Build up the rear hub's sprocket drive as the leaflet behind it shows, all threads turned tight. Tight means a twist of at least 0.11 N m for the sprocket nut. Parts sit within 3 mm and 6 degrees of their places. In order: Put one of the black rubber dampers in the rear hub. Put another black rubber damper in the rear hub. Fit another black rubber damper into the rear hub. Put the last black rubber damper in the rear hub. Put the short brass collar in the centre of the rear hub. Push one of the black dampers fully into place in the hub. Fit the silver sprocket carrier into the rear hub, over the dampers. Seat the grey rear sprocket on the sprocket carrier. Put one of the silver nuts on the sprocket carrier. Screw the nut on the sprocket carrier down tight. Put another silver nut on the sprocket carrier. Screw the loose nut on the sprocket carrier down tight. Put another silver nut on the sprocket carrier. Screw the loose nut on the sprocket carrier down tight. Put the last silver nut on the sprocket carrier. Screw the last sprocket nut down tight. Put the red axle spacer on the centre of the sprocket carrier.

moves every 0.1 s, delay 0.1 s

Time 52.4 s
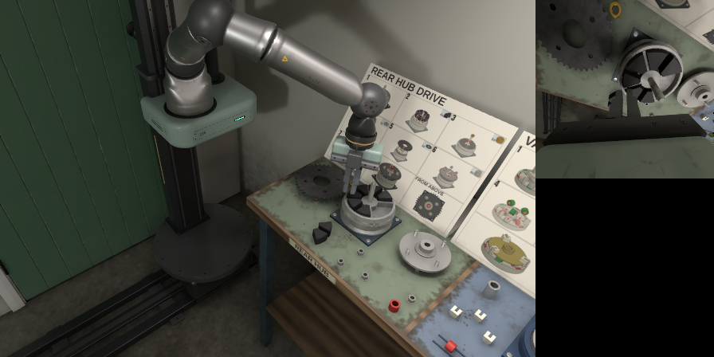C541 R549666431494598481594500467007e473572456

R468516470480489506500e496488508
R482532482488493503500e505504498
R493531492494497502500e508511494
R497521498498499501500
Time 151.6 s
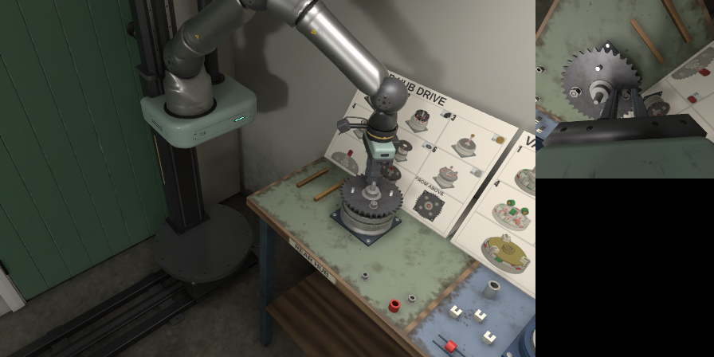C541 R566665442500600499487501599023e496563481

R501500501500442500500
R500500501500442500500
R500501500500442501500e490506484
R500501500500442501500
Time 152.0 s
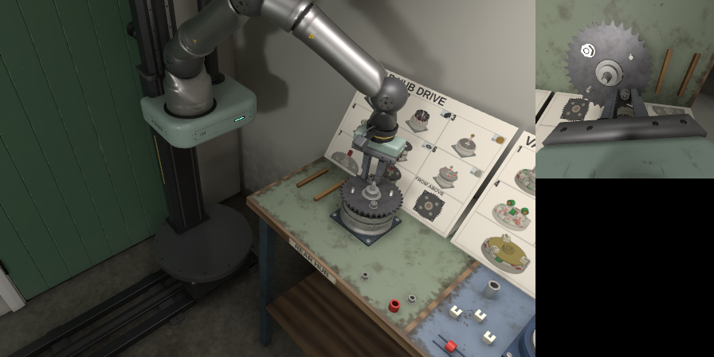C541 R566665442500600499415500553023e492564476

R500500500500442500500
R500500500500441500500
R500500500500441501500e491509484
R500500500500442501500
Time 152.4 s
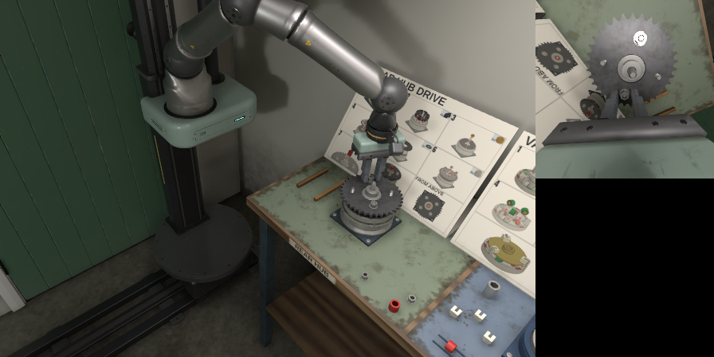C541 R566665442500600500406500466023e488567469

R500500500500442500500
R500500500500442500500
R500501500500442501500e493512486
R500500500500442501500
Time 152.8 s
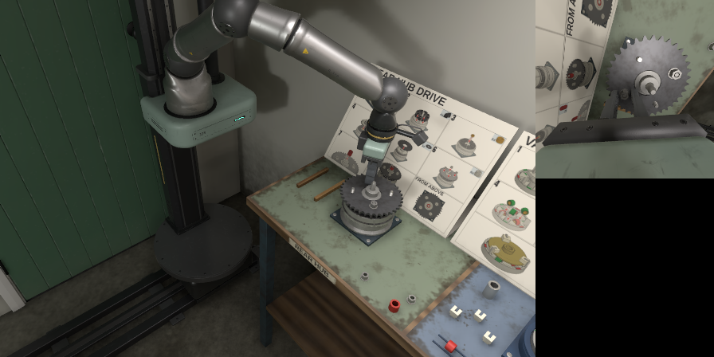C541 R566665442500600500468500405023e484571463

R500500500500442500500
R500500501500441500500e493512488
R500501501500441500500
R500501500500442500500
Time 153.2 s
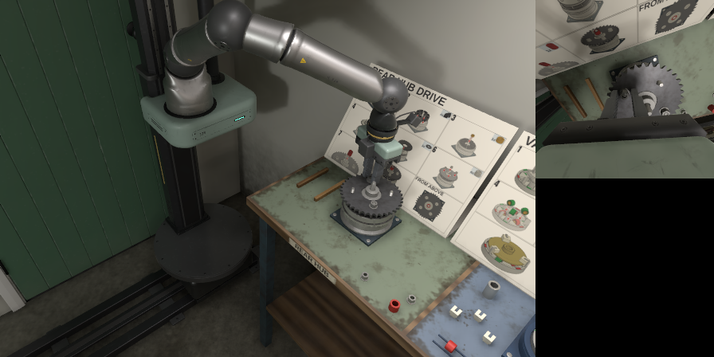C541 R566665442500600500554500416023e481577457

R500500500499442500500e495513489
R500500500499442501500
R500500500500442501500
R501500500500442500500e496514491
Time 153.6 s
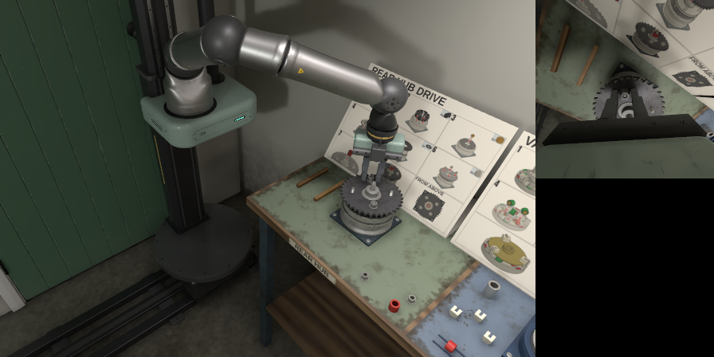C541 R566665442500600499599500490023e479582453

R500500500500442500500
R500500500500442500500
R500500500500443500500e497513492
R500501500500454500500
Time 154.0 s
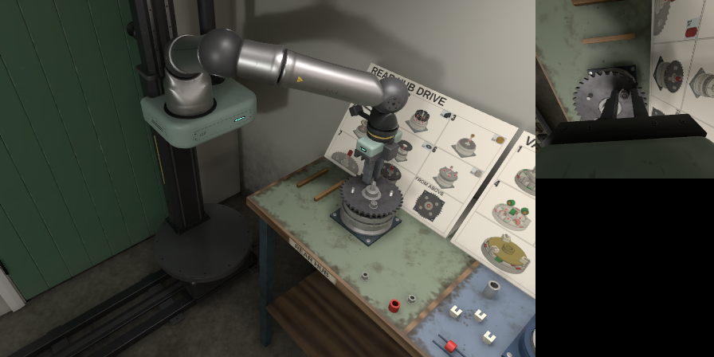C541 R566665442500600500570500571023e477587449

R500501500500468500484
R500500500500483501500
R500500500500494500500
hold
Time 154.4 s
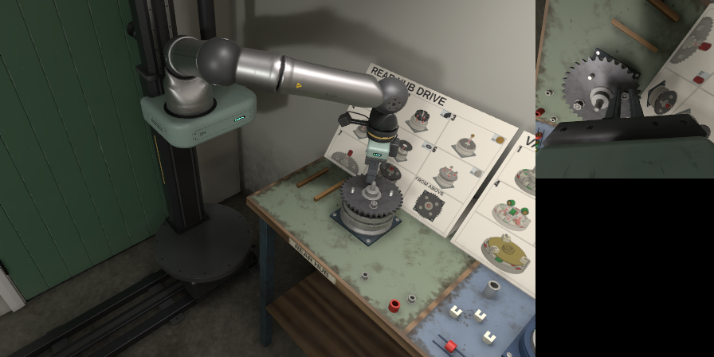C541 R566665442500600500526500597013e477591448

R500500500500502500500
R500500500500512500500
R500500500500524500500e501497502
R500500500500538500500
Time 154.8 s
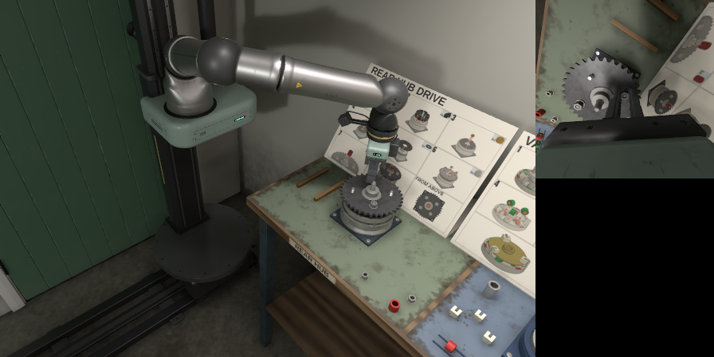C541 R566665442500600500532500595013e477590448

R500500500500549500500
R500500500500553500500e503490506
R500500500500554500500
R500500500500554500500
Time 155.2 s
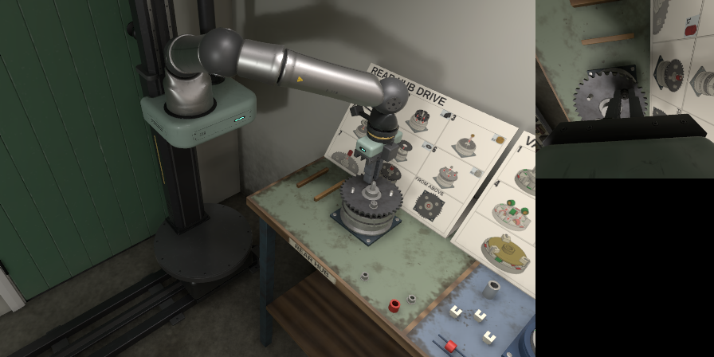C541 R566665442500600500585500553013e478586450

R500500500500555500500e503489507
R500500500500554500500
R500500500500554500500
R500500500500554500500e504489509
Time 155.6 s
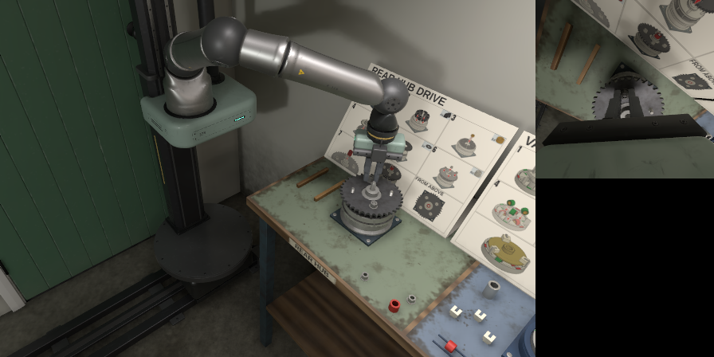C541 R566665442500600500596500472013e479581453

R500500500499554500500
R500500500499555500500
R500500499500555500500e505489510
R500500499500554499500
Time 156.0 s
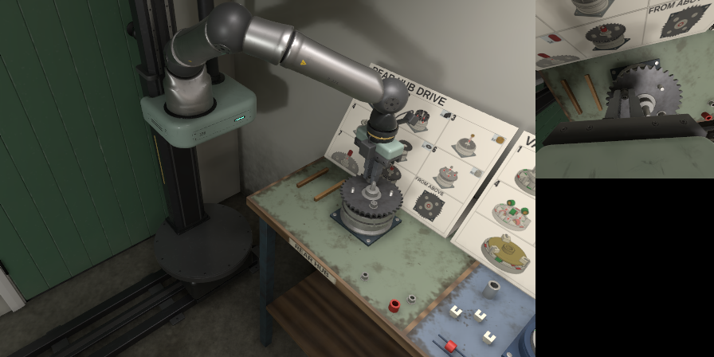C541 R566665442500600500544500410013e482576458

R500500499499554500500
R500500499500554500500e507491512
R500500499500554500500
R500500499499554500500
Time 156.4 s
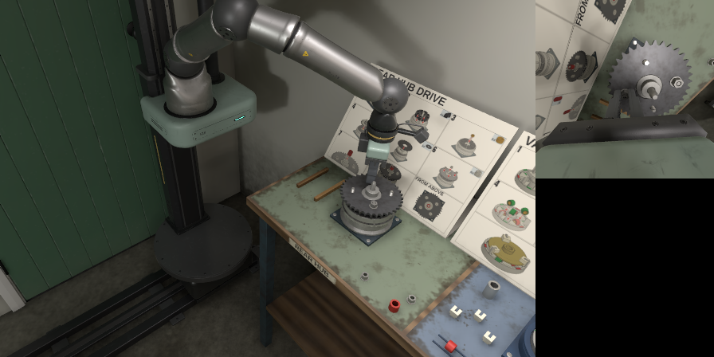C541 R566665442500600500463500407013e485572463

R500500499499554500500e507492512
R500500499500554500500
R500500499500555500500
R500500499500555500500
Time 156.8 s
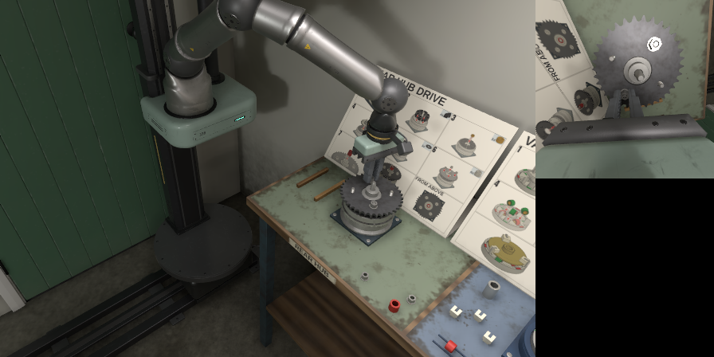C541 R566665442500600500406500465013e488568468

R500500499499554500500e507494512
R500500499499554500500
R500499499500554500500
R499499499500554500500
